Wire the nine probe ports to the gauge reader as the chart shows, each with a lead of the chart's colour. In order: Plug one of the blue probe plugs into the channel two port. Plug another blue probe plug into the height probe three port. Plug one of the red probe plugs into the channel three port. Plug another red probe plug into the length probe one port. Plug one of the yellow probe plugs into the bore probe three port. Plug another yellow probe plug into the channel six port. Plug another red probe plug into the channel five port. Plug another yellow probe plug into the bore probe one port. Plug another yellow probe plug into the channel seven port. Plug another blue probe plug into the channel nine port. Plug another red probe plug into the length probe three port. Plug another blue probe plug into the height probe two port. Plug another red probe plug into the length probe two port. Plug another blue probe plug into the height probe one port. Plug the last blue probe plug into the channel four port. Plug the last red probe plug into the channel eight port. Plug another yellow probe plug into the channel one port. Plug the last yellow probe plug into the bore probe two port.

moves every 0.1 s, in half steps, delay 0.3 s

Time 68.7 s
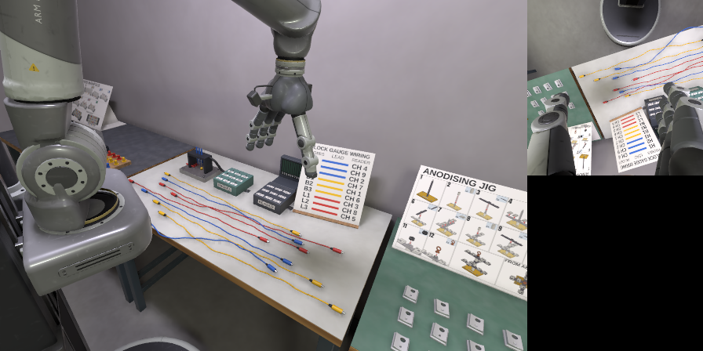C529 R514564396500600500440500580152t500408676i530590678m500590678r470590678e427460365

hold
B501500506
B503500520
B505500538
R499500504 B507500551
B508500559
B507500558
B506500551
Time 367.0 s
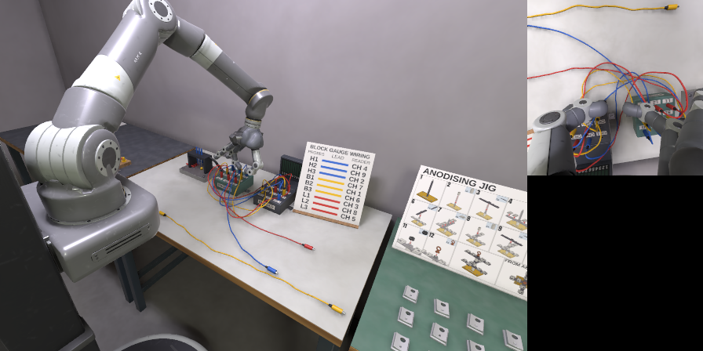C529 R487623478482598487425495566022t500477658i530625657m500522660r470622659e431499443

R533506388497450500500
R531510389497446500500
R531512389497442500500
R533514388497438500500
R533518390496434498500e525476468
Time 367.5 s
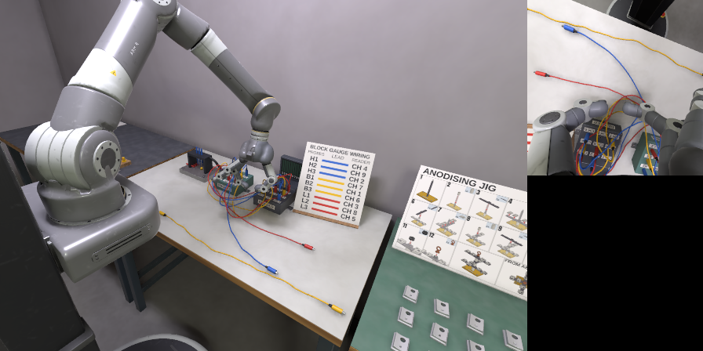C529 R496624447489597480404495527022t500477658i530625657m500522660r470622659e434491436

R529522396497430497500
R526526404499428498500
R522532415499428498500
R518534432497432497500
R511538454499442496500
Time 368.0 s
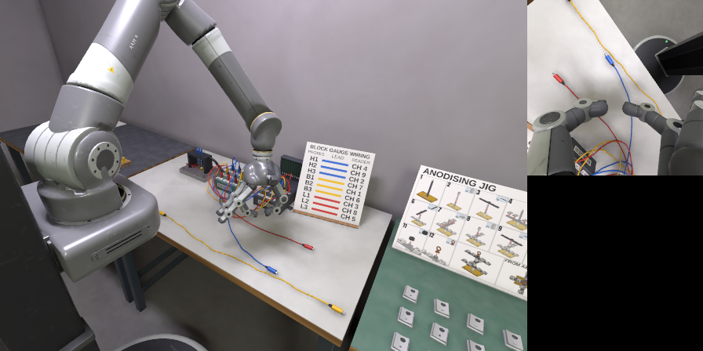C529 R504628416503597475406495467022t500477658i530625657m500522660r470622659e441484427

R503542473500454497500e539512490
R499542490500474500500e531522508
R497538500e523526517
R498522501
R499508498
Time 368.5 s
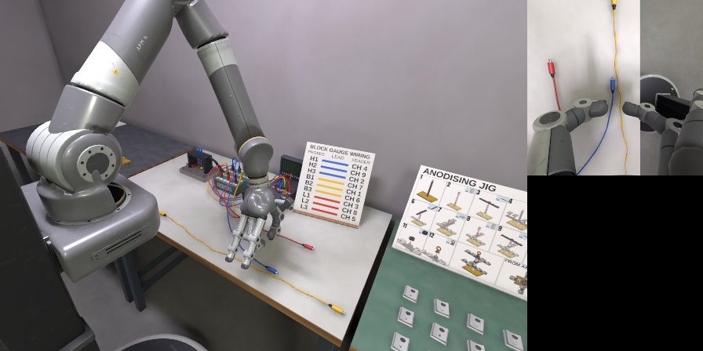C529 R508640400518597481442495418022t500477658i530625657m500522660r470622659e454485420

hold
hold
hold
hold
hold
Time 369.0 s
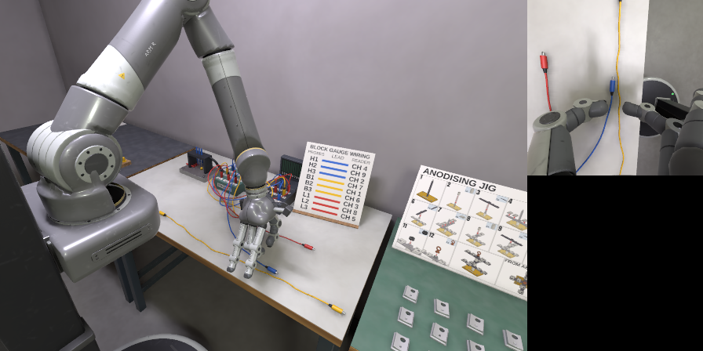C529 R508644400518597481443495418022t500477658i530625657m500522660r470622659e456487421

R502512499493500492500
R504526499484500485500
R503530500479500479500
R503528500478498477500
R503528497476498475500e398608611
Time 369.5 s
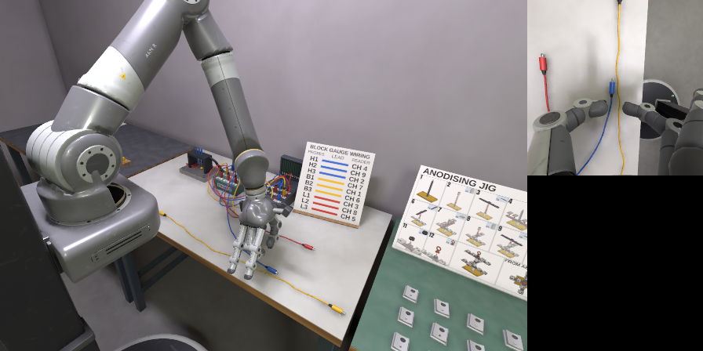C529 R508646399521595478443494418022t500477658i530625657m500522660r470622659e455488424

R503530497476498475500e383626606
R503528500476496475500e378634586
R502526499478496477500e377638563
R503528497480498480500
R502530499483498483500
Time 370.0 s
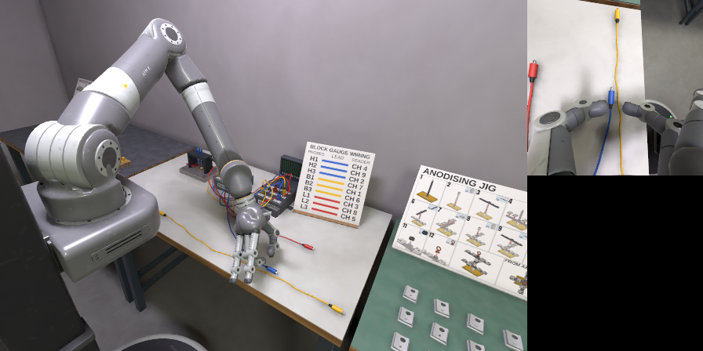C529 R510654399542580458442488419022t500477658i530625657m500522660r470622659e426521457

R501528502490498488500
R500526500
R500516497
hold
hold
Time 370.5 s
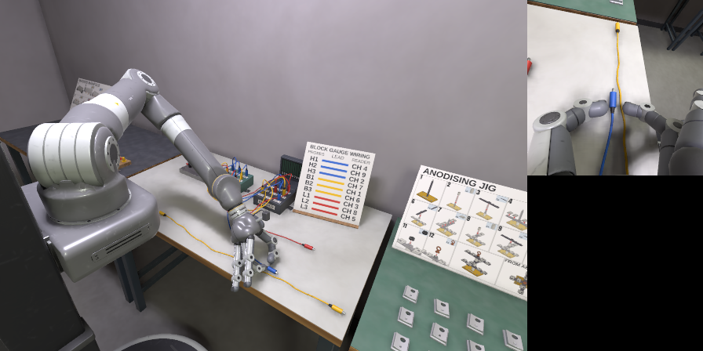C529 R510661398553568450442486420022t500477658i530625657m500522660r470622659e406547463

R500502500
Rt500502500m500497500r500503497
Rt500504500m500495500
Rm500495500
Rt500504500m500495500r500503497
Rt500503500m500495500
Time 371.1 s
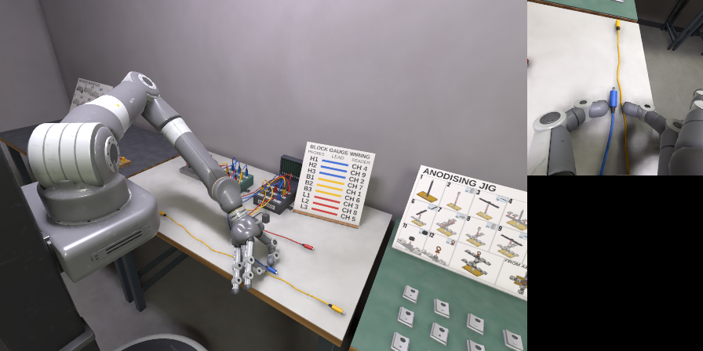C529 R510662398553568450442486420021t500477658i530625657m500521660r470622660e406549463

Rt500503500m500495500
Rt500504500m500495500
Rt500504500m500495500
Rt500501500m500498500
Rt500503497i500498502m500493495r500503497
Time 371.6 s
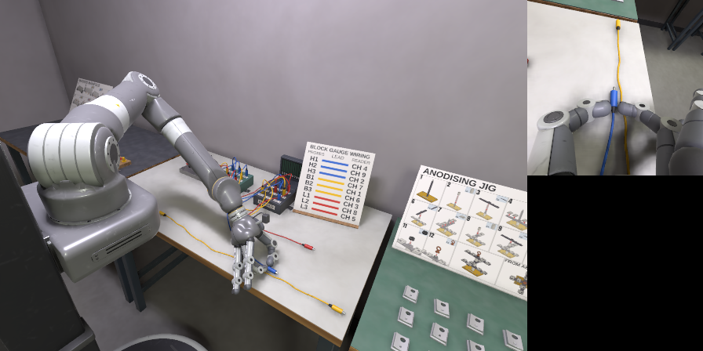C529 R510662398553569450442486420007t500482658i530625657m500513660r470621661e407549463

Rt500508494i500494505m500486490r500499500
Rt500510494i500493506m500483489r500495504
R500500500t500506496i500492506m500489493r500493505
Rt500505497i500492506m500490495r500494504
Ri500492506r500497502
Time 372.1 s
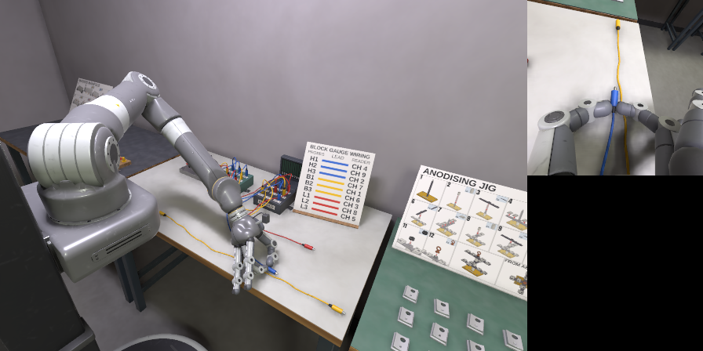C529 R510662398553569450442486420005t500483658i530621660m500512660r470617663e407549463

R497486503i500492505r500501500
R491466508500504500500i500492505
R488444523503516503500i500492505
R487426540504530505500t500506496i500492505m500490494r500499500
R490426559507542508500t500508495i500493504m500488492r500497502e503448492
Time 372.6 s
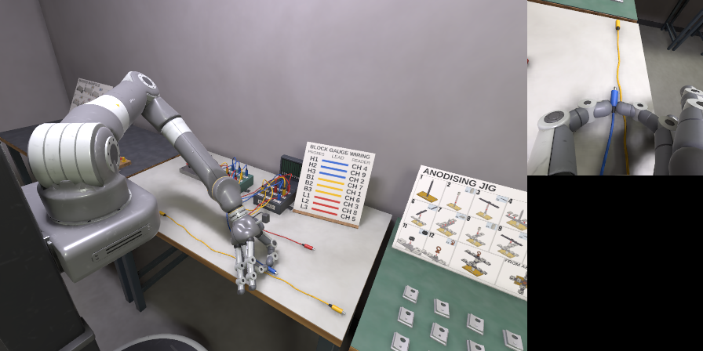C529 R510660399552569449442486420005t500483658i530609669m500511661r470607671e404547463

R493430575509552508500t500509495m500486491r500496503e542434493
R502436582509558508500t500510494m500484490r500495502e560446496
R504444588511560507500t500511493i500498501m500482488r500499500e573462496
R507452591514560507500t500513492m500480487r500501499
R509458590518560506500r500496502
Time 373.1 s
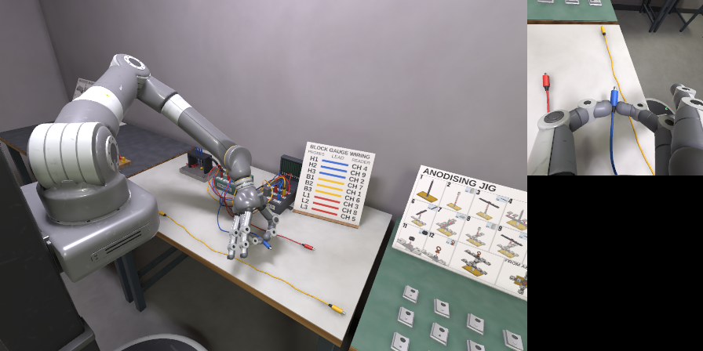C529 R506642413528575440418487445005t500483658i530599675m500511660r470605672e407533461

R510464589520560504500t500514492i500499500m500479487r500495502e597458481
R510468589520560502500i500499500e593460476
R510472589521558500500i500498500m500479486r500496501
R509478587524558498500i500498501r500496502
R508480583527558495500
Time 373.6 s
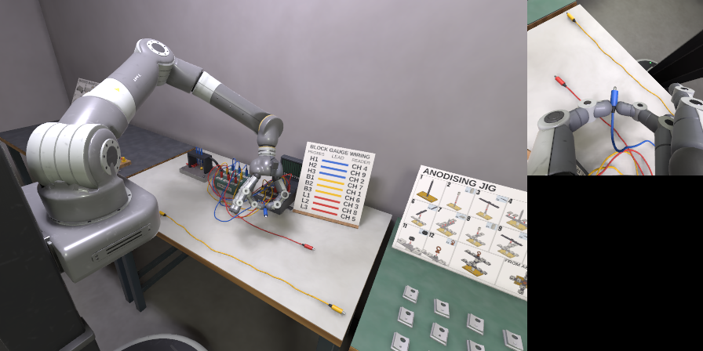C529 R507631436495583444401487489005t500483658i530597676m500511661r470600674e426525458

R508482580528556492500
R509484579528556489500
R508488577528556484500
R506490574527552479500
R503492571527550477500
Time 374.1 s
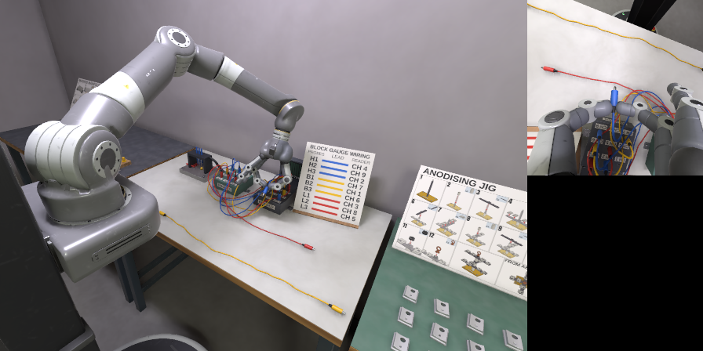C529 R509625459476593472409488539005t500483659i530595676m500511661r470595676e440517452

R503496566528550474500
R504498560527548467500
R503500556524546464500
R500502552522544461500
R501506547519540457500
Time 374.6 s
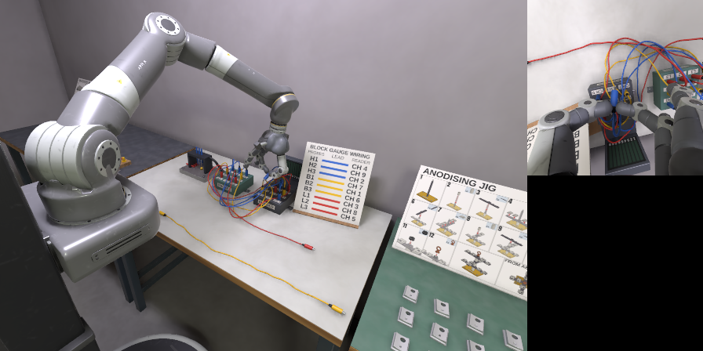C529 R511623482494599509439489579005t500483659i530595676m500511661r470595676e428509451

R500510537516536457500
R499510527513532460500
R500512518510526462500e405562512
R499516511507518471500e428562511
R500520506503510482500
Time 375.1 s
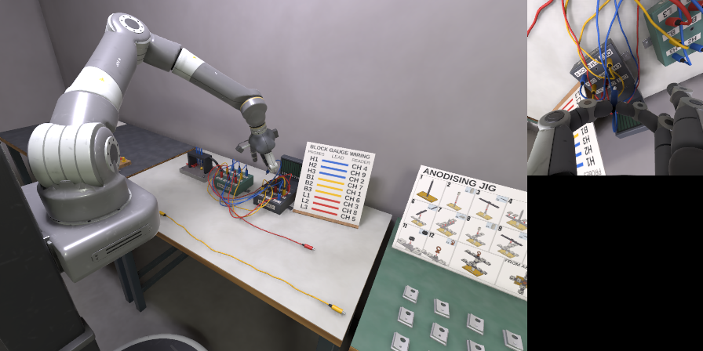C529 R512624494531593520467490594005t500483659i530595676m500511661r470595676e408513453

R501516502501504492500
R501510502t500512493i500499500m500481488r500499500
R500504500t500509495i500498501m500486492r500498501
Rt500507496m500489494
Ri500499500
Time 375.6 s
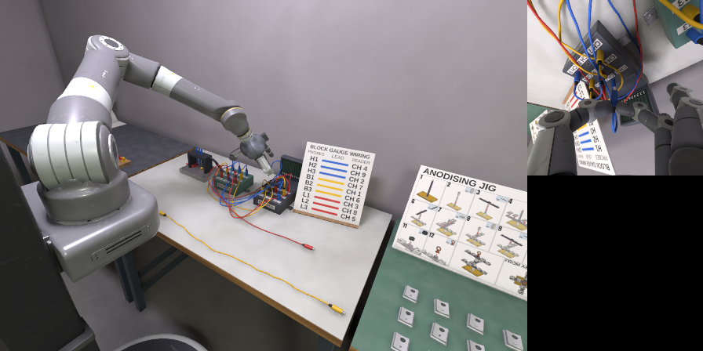C529 R513628497553583519479491597005t500483659i530595676m500511661r470595676e392525456

Ri500500499r500500499
Ri500501499r500501499
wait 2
R498506504496500498500
R492512512488500495500
R489522518486500493500
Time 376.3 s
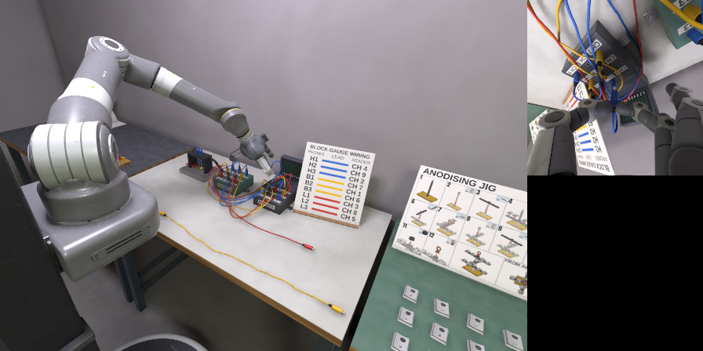C529 R513628497553583519479491597005t500483659i530594676m500511661r470593676e392526456

R490530513488500495500
R495538507492500497500
R500542503
R500542500
R500536500
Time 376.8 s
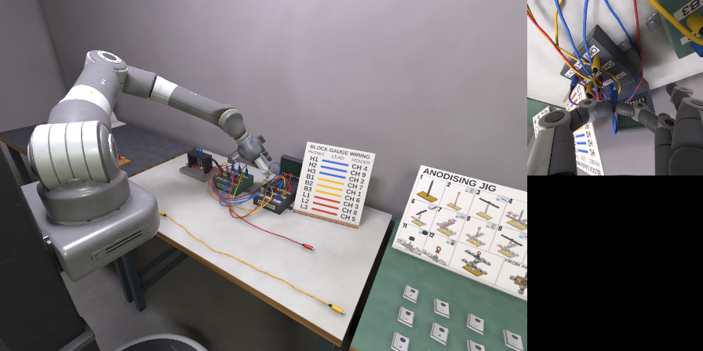C529 R511633499556582511479501598005t500483659i530594676m500511661r470594676e388536458

R503524495
R510510487t500508495m500487493r500501500
R514502483t500507496m500488494
R514498483
R511498488
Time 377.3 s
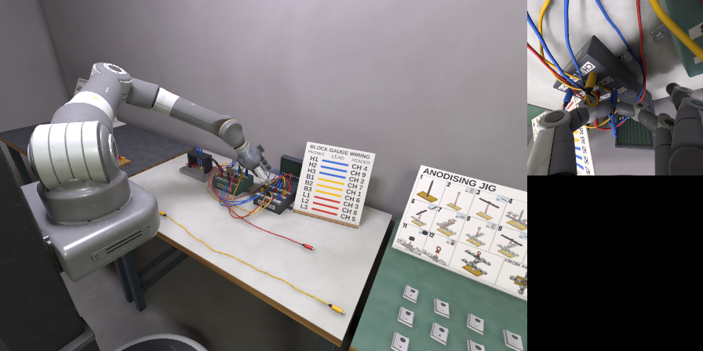C529 R511643499557582510479503598005t500483659i530594676m500511661r470594676e390542459

hold
R497500503
R491500511
R491500511
hold
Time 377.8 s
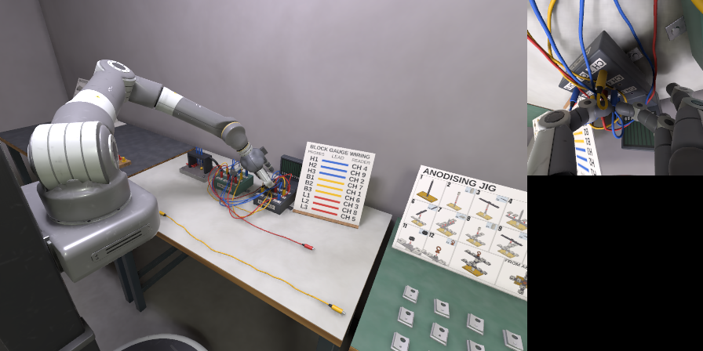C529 R514643496557582510479502598005t500483659i530594676m500511661r470595676e392541460

R500502500
R500504500
R500504500
R499504498
R499506498t500509495m500487492
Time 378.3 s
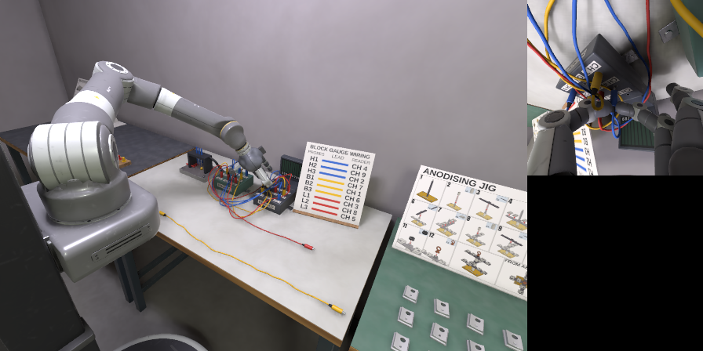C529 R512643497557582510479502598005t500483659i530594676m500511661r470595676e391542459

R497506500t500510494i500501500m500485491
Rt500511494m500483490
Rt500512493m500481488
Rt500514492m500480487
Rt500515491m500478485
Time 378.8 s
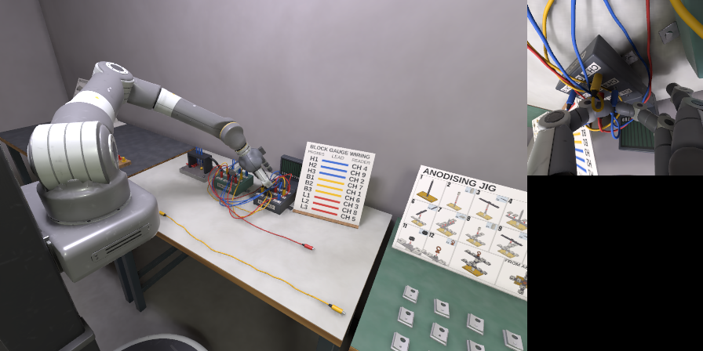C529 R512644497557582510479502598005t500483659i530594676m500511661r470595676e391542459

hold
R498504501498500510500
R497502500497500521500
R499500498495500528500
R499498498495500531500
R499500498495500531500t500514492i500499500m500480487r500499500
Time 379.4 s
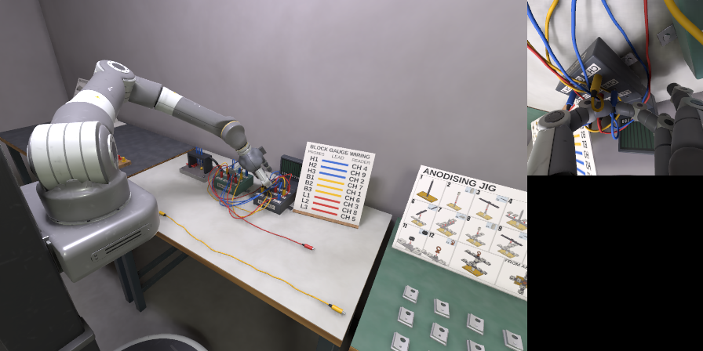C529 R512644498553584509479502598005t500483659i530595676m500511661r470595676e392541460

R500500500496500530500t500515491m500478486
R498500501496500529500
R500500500495500531500
R501500502496500532500r500501500
R503500500498502531500
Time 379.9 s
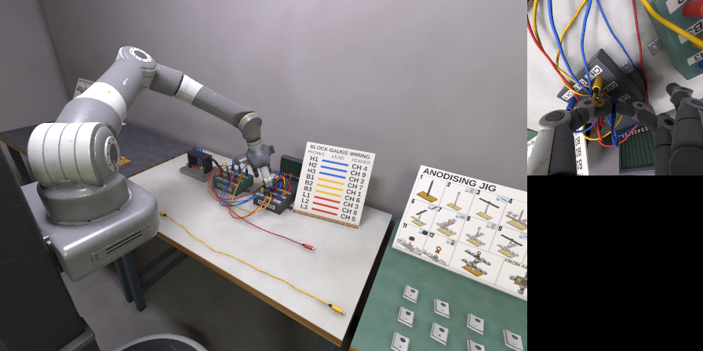C529 R511643497526597505479501598005t500483659i530594676m500511661r470594676e412531460

R503500500498500531500
R503500500498500531500
R503502500498500531500
R503502500498500531500t500514492m500479487r500499500
R503502500498500523500t500515490m500477485
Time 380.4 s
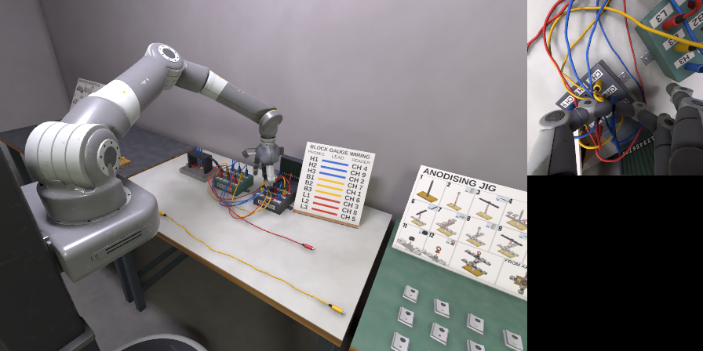C529 R511643497500600502479498598005t500483659i530594676m500511661r470595676e429529459

R502506499499500511500
Rr500501500
hold
R500506500
hold
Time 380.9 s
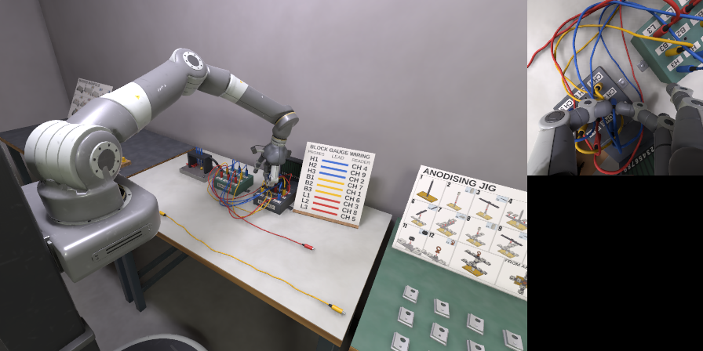C529 R511643497481598500479496598005t500483659i530594676m500511661r470594676e446531455

hold
R500512500t500517489i500501500m500474482
R500518500t500520487m500470478
R498522501t500521486m500469477
R498524501
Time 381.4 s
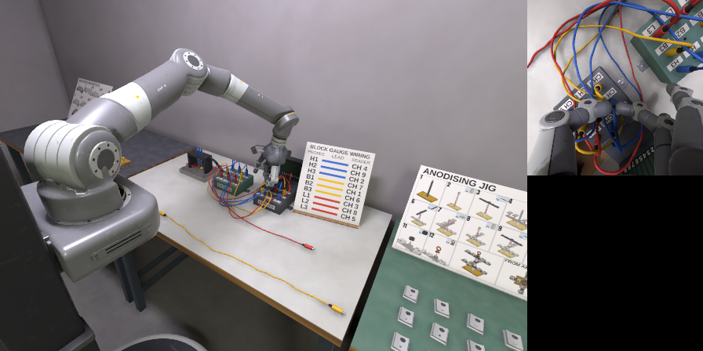C529 R511643497481598500479496598005t500483659i530594676m500511661r470595676e446531455

R497524500500500500500
hold
hold
hold
hold
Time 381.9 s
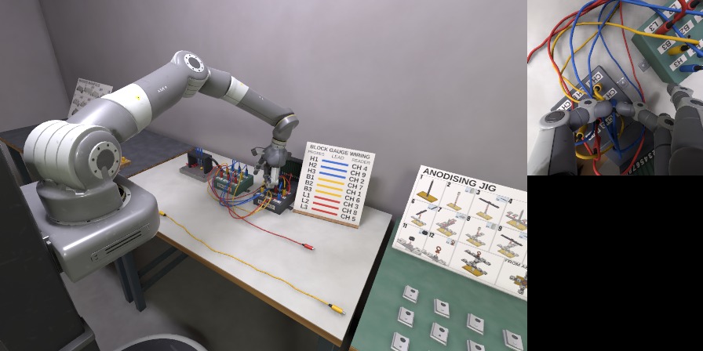C529 R511645497481598500479496598005t500484659i530595676m500511661r470595676e447533455

R497512500
R496514498
R497518497
hold
hold
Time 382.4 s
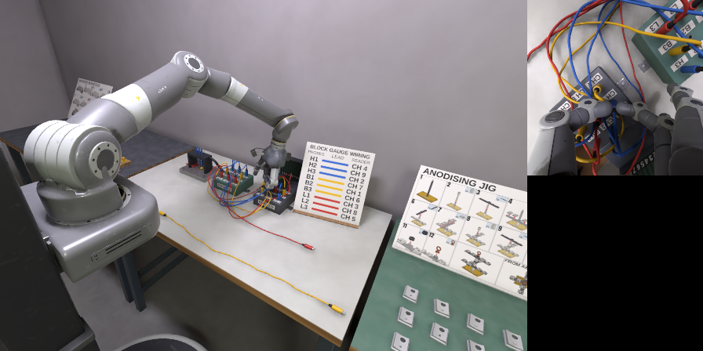C529 R511646497481598500479496598005t500484659i530595676m500511661r470595676e446533456

hold
R499520498
R499524498
hold
hold
R499516498
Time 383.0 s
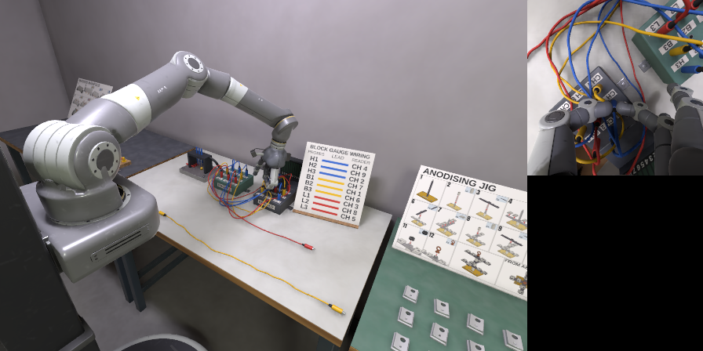C529 R511646497481598501479495598005t500484658i530595676m500512661r470595676e446533456

R497508497
R497500497
R499496498
R499496498
R499496498
hold
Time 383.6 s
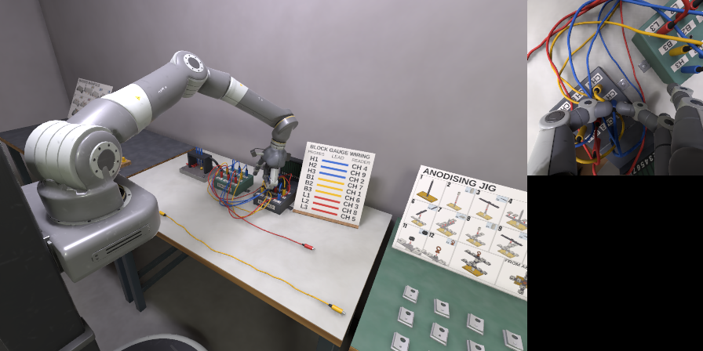C529 R511646497481598500479496598005t500484659i530595676m500511661r470595676e446533456

Rm500467475
Rm500468476
R499498498t500514490i500507496m500477483r500508496
R499500498t500502497i500519490m500495493r500517491
Rt500493500i500522486m500508498r500527482
Rt500491500i500520486m500510498
Rt500491500i500512490m500511500r500513490
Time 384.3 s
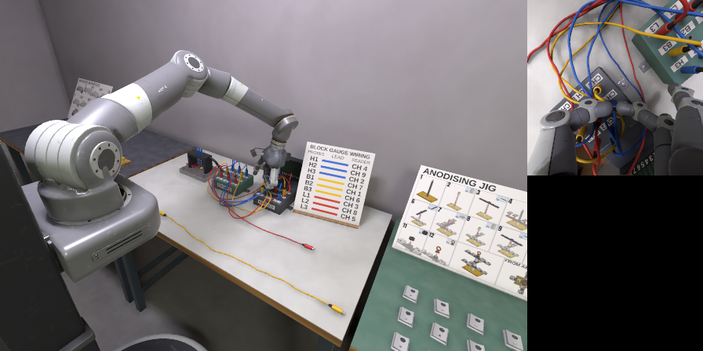C529 R510646497481598500479496598005t500484659i530603672m500512662r470603673e446532456

R500496500t500493499i500510491m500505501r500506495
R500474500i500505496
R500450497500496500500i500503497
R504432489500482503500t500499500
R509430479498464507500t500502501i500501499
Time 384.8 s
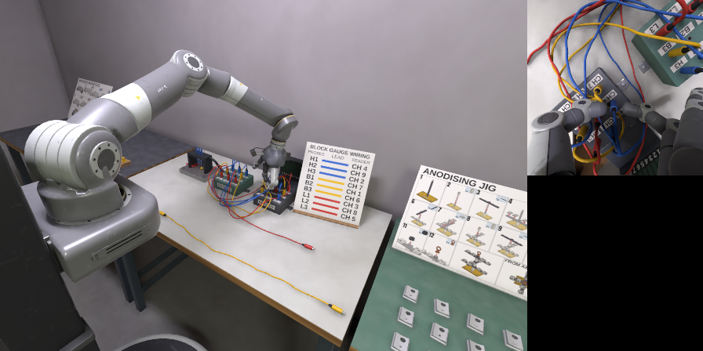C529 R510643497481598500479496598025t500474658i530622659m500522660r470624657e445531455

R516446460495444510500
R520468441493430511500t500503500
R524482430491424511500
R526486425488424510500
R526492423487424509500
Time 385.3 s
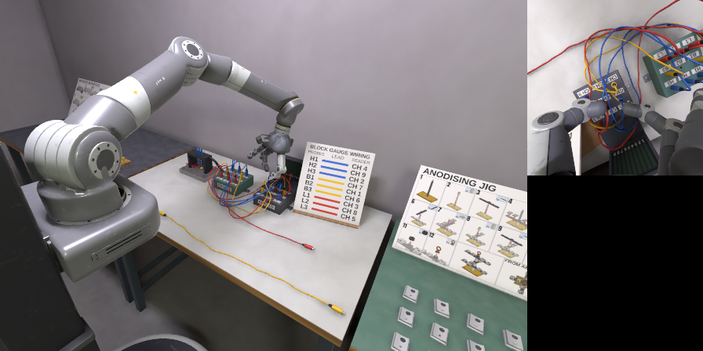C529 R512629490478597491448496585024t500475658i530625657m500522660r470625657e447524452

R525496421487424506500
R523502420485424505500
R525504418486424502500
R526508417486424499500
R525508418485424497500
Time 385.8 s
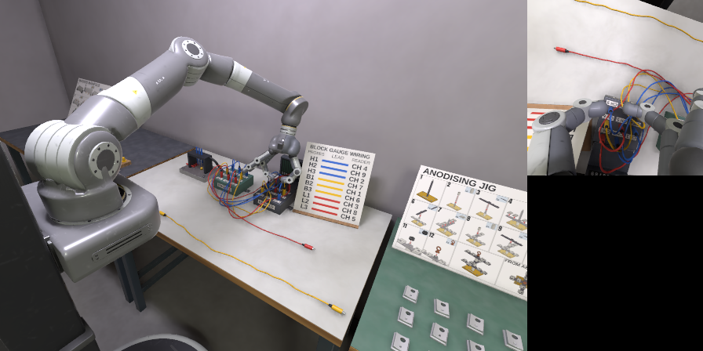C529 R519626468485593467404495529022t500476658i530624657m500522660r470625657e448524452

R525512421485424495500
R526518423488426492500
R524522427489430491500
R522526431489434491500
R520536441491440489500
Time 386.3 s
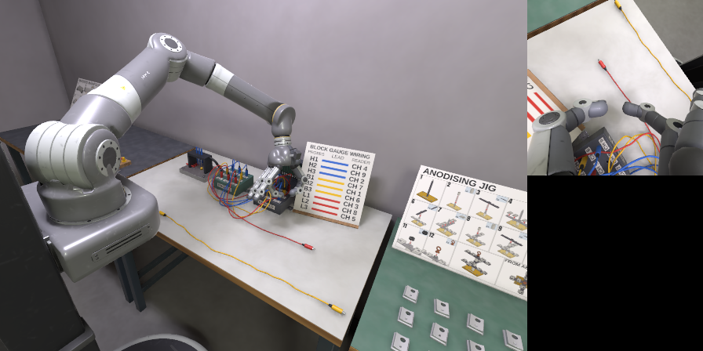C529 R528629443519587455412495452022t500476658i530624657m500522660r470625657e430521456

R518548453494446490500e489502502
R515550469496464493500e502516506
R511544482499486496500e512524508
R505530493e511520507
R502514499e505512503
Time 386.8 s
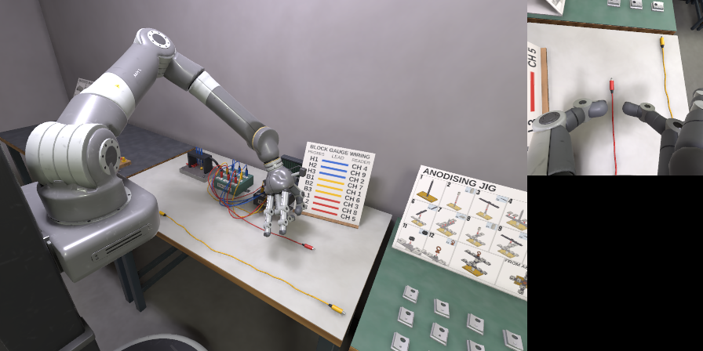C529 R533639430545582465445494416022t500476658i530624657m500522660r470625657e425520456

R500502500e500502500
Re502498499
hold
hold
hold
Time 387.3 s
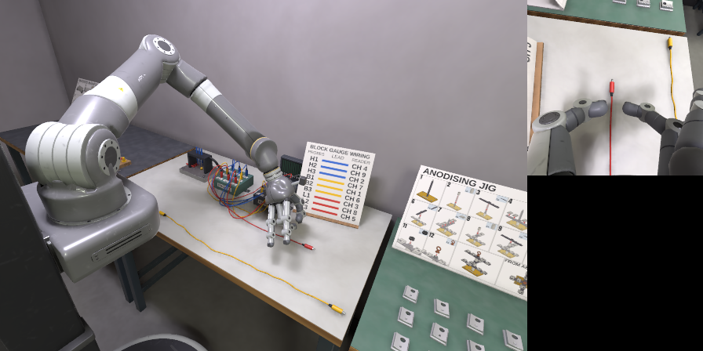C529 R535644428547582467448495415022t500476658i530624657m500522660r470625657e427524457

R512518492493498495500
R525538486488496492500
R530552485482494489500
R528556484480494488500
R521554487482496489500
R515546493488496489500
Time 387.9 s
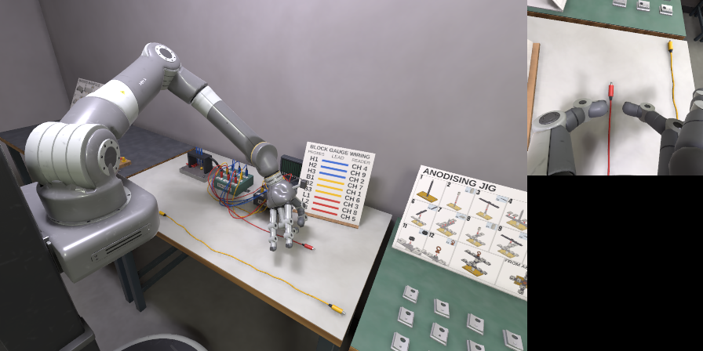C529 R537648427550579464449493414022t500476658i530624657m500522660r470625657e427531460

R507536496
R502526499499498498500
hold
R499504498
hold
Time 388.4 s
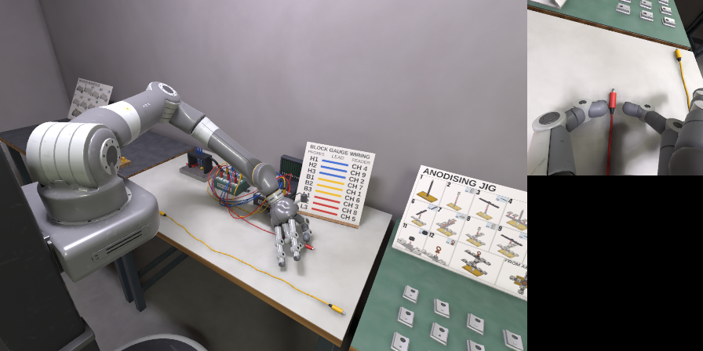C529 R543661424558569456451485414022t500476658i530624657m500522660r470625657e423556463

R499502498
Rt500503501m500495500
hold
Rt500504501m500495500
Rt500504500m500495500
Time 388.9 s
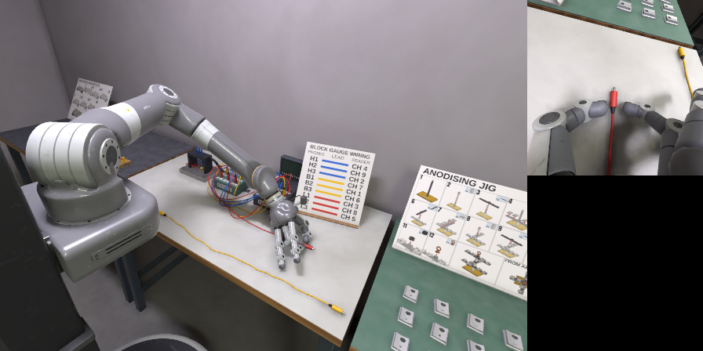C529 R543662424558569456451486414022t500477657i530624657m500522660r470625657e423557463

Rm500495500
Rt500503500m500495500
Rt500504500m500495500
Rt500504500m500495500
Rt500499500m500499499
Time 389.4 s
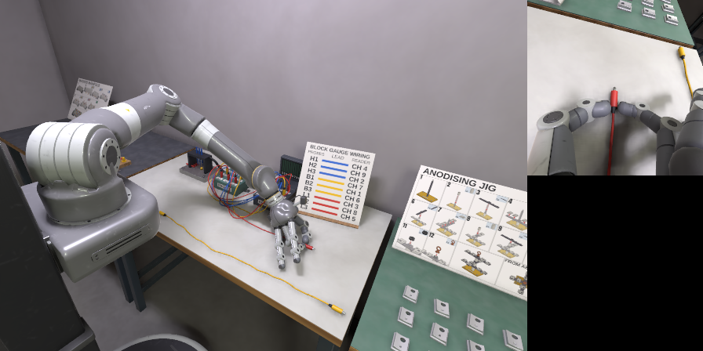C529 R543662424558569456452486414008t500482658i530624657m500513660r470625657e423557463

Rt500504497i500497503m500491494r500496503
Rt500509494i500493506m500484489r500493506
Rt500512492i500493506m500480486r500493506
Ri500492506m500480487r500492506
Rt500513492i500492506m500479486r500492506
